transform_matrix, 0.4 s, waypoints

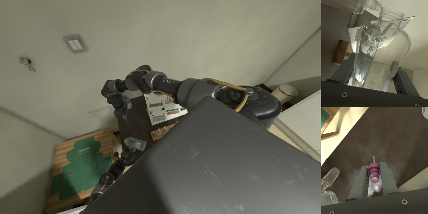R 599 -148 152, 0 0 -100, 56 -83 0, 21. L 389 -95 105, 27 -96 1, 4 2 100, 62. Base. Head -44 54. Camera 103 -51 864, 42 -41 -81, -70 -72 0
right matrix: 0.827 0.562 -0.004 0.599 0.562 -0.827 -0.001 -0.148 -0.004 -0.001 -1.000 0.152; gripper: 0.021
left matrix: 0.961 0.044 0.273 0.389 0.273 0.022 -0.962 -0.095 -0.049 0.999 0.009 0.105; gripper: 0.062
base: 0.000 0.000 0.000
head: -0.771 0.950

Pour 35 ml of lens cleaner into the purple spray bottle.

right matrix: 0.827 0.562 -0.004 0.599 0.562 -0.827 -0.002 -0.147 -0.004 -0.001 -1.000 0.152; gripper: 0.012
left matrix: 0.961 0.044 0.273 0.389 0.273 0.023 -0.962 -0.096 -0.049 0.999 0.010 0.105; gripper: 0.056
base: 0.000 0.000 0.001
head: -0.768 0.949
